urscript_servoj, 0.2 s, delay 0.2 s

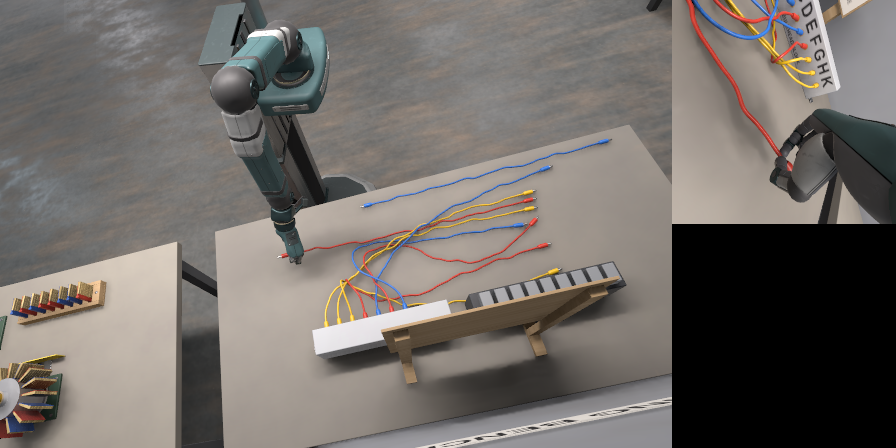R joints 92 60 115 -30 -40, 30 -483 877, -39 -6 -92, 48 -87 -14, 0, tips 18 35 107, 19 51 108, 7 46 62. Torso joints 817. Base. Camera 426 -896 2004, -20 42 -89, 98 8 -18
servoj([1.6122, 1.0395, 2.0156, -0.5225, -0.6941])
rq_move(255)
set_thumb([0.018, 0.035, 0.107])
set_index([0.019, 0.051, 0.108])
set_middle([0.007, 0.046, 0.062])
set_torso([0.817])
set_base([0.000, 0.000, 0.0000])

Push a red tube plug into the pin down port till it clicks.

servoj([1.5741, 1.0316, 1.9399, -0.3482, -0.9435])
set_thumb([0.019, 0.045, 0.102])
set_index([0.021, 0.043, 0.103])
